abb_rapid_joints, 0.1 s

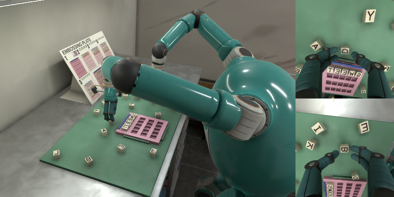R joints 131 70 -109 121 104 -66 -118, 425 -169 60, 1 0 -100, -99 -15 -1, 29, tips 0 -23 145, 12 23 146, -12 23 146. L joints 126 46 -103 85 -69 71 -20, 546 76 59, 1 0 -100, 18 -98 0, 33, tips 0 25 146, 12 -25 147, -12 -24 147. Torso joints 421. Base. Camera 160 813 635, 25 -82 -51, -94 -33 6
T_ROB_R: MoveAbsJ [130.5,69.6,-108.6,121.3,103.7,-66.0,-117.5], vmax, fine, tool0;
T_ROB_R: g_MoveTo 29.0;
T_ROB_R: Set_thumb [0.0,-23.2,144.6];
T_ROB_R: Set_index [11.5,22.7,145.9];
T_ROB_R: Set_middle [-11.5,23.1,145.9];
T_ROB_L: MoveAbsJ [125.8,45.7,-103.3,85.2,-68.7,71.1,-20.1], vmax, fine, tool0;
T_ROB_L: g_MoveTo 32.8;
T_ROB_L: Set_thumb [0.0,25.4,145.9];
T_ROB_L: Set_index [11.5,-24.7,147.2];
T_ROB_L: Set_middle [-11.5,-24.3,146.9];
Set_torso [420.7];
Set_base [0.0,0.0,0.0];

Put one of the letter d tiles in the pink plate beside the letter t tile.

T_ROB_R: MoveAbsJ [130.4,69.6,-108.6,121.3,103.5,-65.9,-117.4], vmax, fine, tool0;
T_ROB_R: g_MoveTo 32.6;
T_ROB_R: Set_thumb [0.0,-25.7,145.2];
T_ROB_R: Set_index [11.5,23.8,146.5];
T_ROB_R: Set_middle [-11.5,24.2,146.5];
T_ROB_L: g_MoveTo 32.7;
T_ROB_L: Set_thumb [0.0,25.5,145.8];
T_ROB_L: Set_index [11.5,-24.8,147.2];
T_ROB_L: Set_middle [-11.5,-24.1,146.8];
Set_base [0.1,0.0,0.0];
